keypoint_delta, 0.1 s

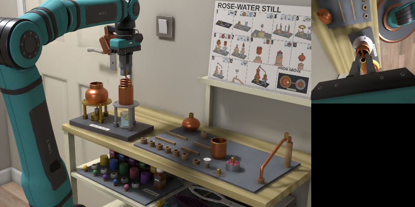R -106 365 1570, -1 100 -1, -66 -1 -75, 16. Camera 598, 0 29 96, 100 0 0

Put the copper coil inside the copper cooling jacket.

R499507499495500494506500507
